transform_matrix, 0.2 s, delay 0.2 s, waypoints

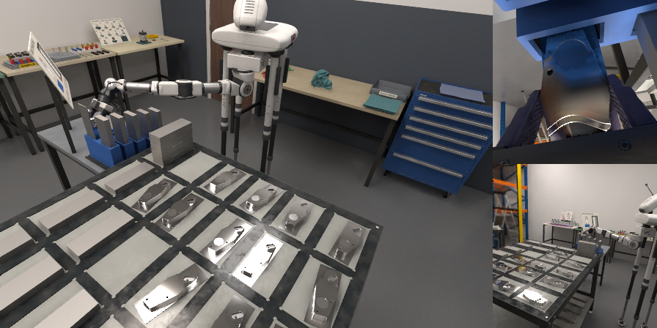R 806 -607 134, 68 -19 -71, 26 97 0, 68. Base. Camera 1751 503 820, -78 -23 -58, -32 94 6
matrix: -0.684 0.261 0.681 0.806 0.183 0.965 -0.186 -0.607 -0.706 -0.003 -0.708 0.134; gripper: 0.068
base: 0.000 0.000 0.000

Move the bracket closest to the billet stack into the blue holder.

matrix: -0.671 0.258 0.695 0.802 0.175 0.966 -0.190 -0.606 -0.720 -0.006 -0.693 0.104; gripper: 0.058
